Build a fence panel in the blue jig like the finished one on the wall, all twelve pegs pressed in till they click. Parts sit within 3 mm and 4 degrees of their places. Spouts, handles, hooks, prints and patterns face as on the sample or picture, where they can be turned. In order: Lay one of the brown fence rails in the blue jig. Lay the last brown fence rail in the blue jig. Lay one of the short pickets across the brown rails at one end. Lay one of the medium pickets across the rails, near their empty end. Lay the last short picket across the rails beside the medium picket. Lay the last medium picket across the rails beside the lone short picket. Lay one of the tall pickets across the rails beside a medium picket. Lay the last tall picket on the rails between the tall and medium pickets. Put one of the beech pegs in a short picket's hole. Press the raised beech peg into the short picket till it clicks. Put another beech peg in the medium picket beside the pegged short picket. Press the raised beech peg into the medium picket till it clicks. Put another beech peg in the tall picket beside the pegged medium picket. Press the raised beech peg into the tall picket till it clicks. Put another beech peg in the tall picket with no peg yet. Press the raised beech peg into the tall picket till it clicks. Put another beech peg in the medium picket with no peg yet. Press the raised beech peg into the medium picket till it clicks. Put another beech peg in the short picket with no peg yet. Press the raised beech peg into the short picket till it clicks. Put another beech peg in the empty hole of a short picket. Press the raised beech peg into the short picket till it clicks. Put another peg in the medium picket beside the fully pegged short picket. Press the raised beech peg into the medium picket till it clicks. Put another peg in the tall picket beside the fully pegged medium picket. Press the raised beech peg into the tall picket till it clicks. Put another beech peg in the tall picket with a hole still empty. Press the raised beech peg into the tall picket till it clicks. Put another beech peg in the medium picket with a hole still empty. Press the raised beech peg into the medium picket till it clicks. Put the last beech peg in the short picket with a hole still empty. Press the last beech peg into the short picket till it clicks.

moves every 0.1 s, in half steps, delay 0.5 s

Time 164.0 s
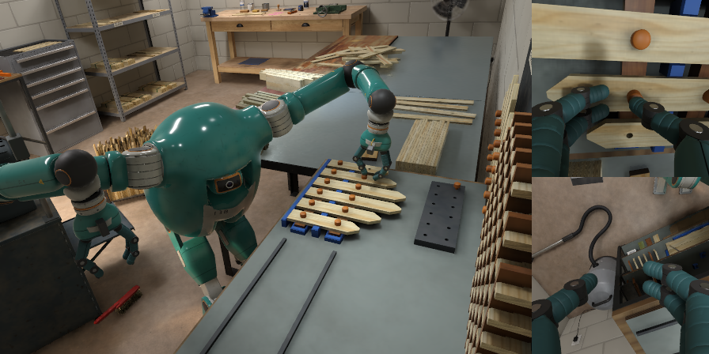C531 R405637409500600500577500564048t500467645i512532647m488532646e340600439 L569656514491600505412490547020t500518643i512480646m488481646e570599585

L563472480495498493500t500500499
L584482472495500493500t500497498
L595492470497500493500
L597498469497500493500
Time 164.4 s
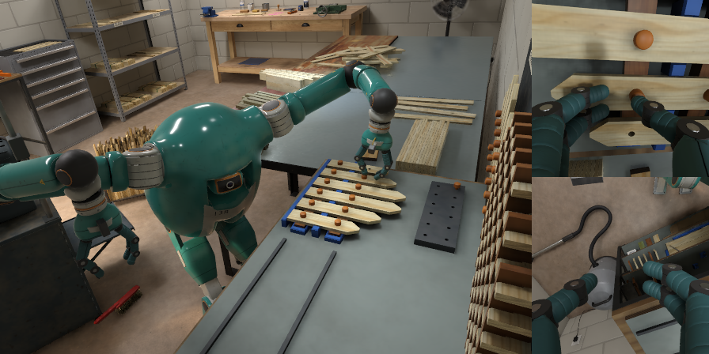C531 R406637409500600500577500564048t500467645i512532647m488532646e340600439 L570655513492599505412490547024t500521647i512480646m488481646e570599585

L597500469495500491500t500499499
L597500469495500491500
L599502468496500491500e511502446
L597502469496500491500
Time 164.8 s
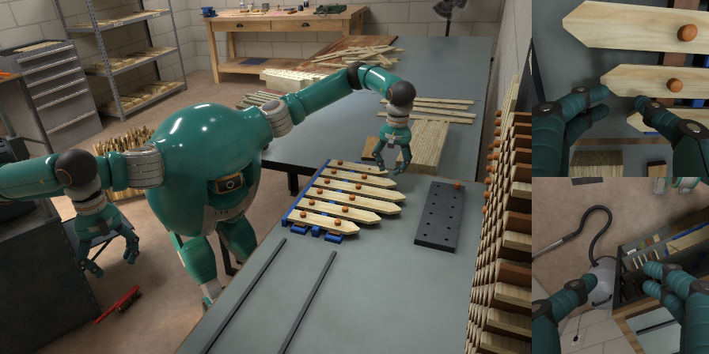C531 R406637409500600500577500564048t500467645i512532647m488532646e340600439 L585650508495600503412494547024t500522647i512480646m488481646e572599580

L592504471497500493500
L582512475498500494500
L554524484498500494500
L525534493t500496500i500503500m500504500
